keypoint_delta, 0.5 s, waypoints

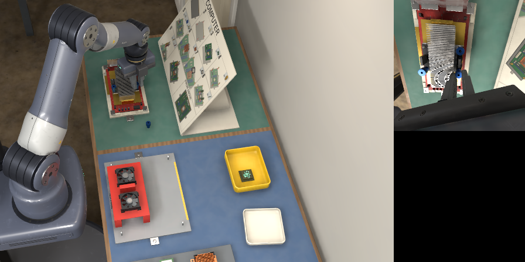R -112 1392 1217, 0 100 -1, 84 0 54, 13. Base. Camera 2269, 5 80 60, 100 -6 0

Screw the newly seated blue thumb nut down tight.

R496499499502500534496500469
